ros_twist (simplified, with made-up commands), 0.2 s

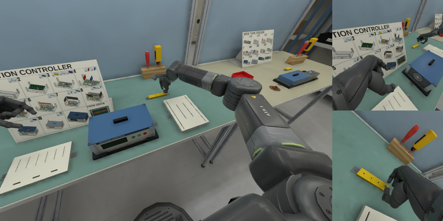R 700 -273 42, 4 -1 -100, 100 1 4, 6, tips 18 32 106, 18 62 108, 6 44 74, -10 40 66, -21 39 60. L 546 314 175, -22 -60 -77, -94 33 0, 30, tips 15 -15 124, 15 -78 126, 6 -44 74, -10 -40 66, -22 -38 59. Base. Camera 101 -31 502, 65 -29 -70, -38 -92 2

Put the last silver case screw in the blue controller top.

right_twist: {linear: {x: 0.036, y: -0.039, z: -0.063}, angular: {x: 0.01, y: -0.01, z: 0.00}}
right_gripper: {position: 0.005}
right_thumb: {thumb_x: 0.000, thumb_y: 0.000, thumb_z: 0.000}
right_index: {index_x: 0.000, index_y: 0.000, index_z: 0.000}
right_middle: {middle_x: 0.000, middle_y: 0.000, middle_z: 0.000}
right_ring: {ring_x: 0.000, ring_y: 0.000, ring_z: 0.000}
right_little: {little_x: 0.000, little_y: 0.000, little_z: 0.000}
left_twist: {linear: {x: 0.000, y: 0.000, z: 0.000}, angular: {x: 0.00, y: 0.00, z: 0.00}}
left_gripper: {position: 0.030}
left_thumb: {thumb_x: 0.000, thumb_y: 0.000, thumb_z: 0.000}
left_index: {index_x: 0.000, index_y: 0.000, index_z: 0.000}
left_middle: {middle_x: 0.000, middle_y: 0.000, middle_z: 0.000}
left_ring: {ring_x: 0.000, ring_y: 0.000, ring_z: 0.000}
left_little: {little_x: 0.000, little_y: 0.000, little_z: 0.000}
cmd_vel: {linear: {x: 0.000, y: 0.000}, angular: {z: 0.00}}
